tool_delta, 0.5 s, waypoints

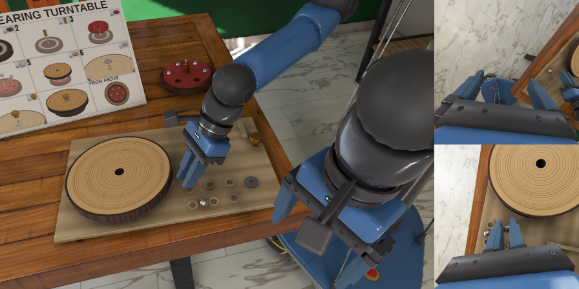R -68 533 440, -42 88 -24, -50 0 86, 17. L 114 373 203, -13 99 2, -62 -10 78, 94. Base. Camera 584, -1 70 71, 100 1 0

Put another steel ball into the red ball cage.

R503502492500500500496 L500500500
